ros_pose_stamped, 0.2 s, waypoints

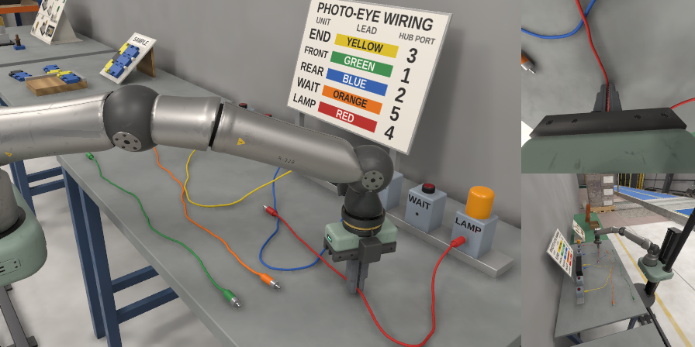R 536 -518 21, 0 1 -100, 93 -36 0, 3. Base. Camera -7 -968 573, 54 72 -44, 80 -60 0
pose: {position: {x: 0.5360, y: -0.5182, z: 0.0212}, orientation: {x: -0.825, y: -0.566, z: -0.003, w: 0.002}}
gripper: {position: 0.0030}
base: {forward: 0.0000, left: 0.0000, turn_left: 0.000}

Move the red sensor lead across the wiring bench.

pose: {position: {x: 0.5335, y: -0.5242, z: 0.0151}, orientation: {x: -0.830, y: -0.558, z: 0.001, w: 0.000}}
gripper: {position: 0.0000}
base: {forward: 0.0000, left: 0.0001, turn_left: 0.000}
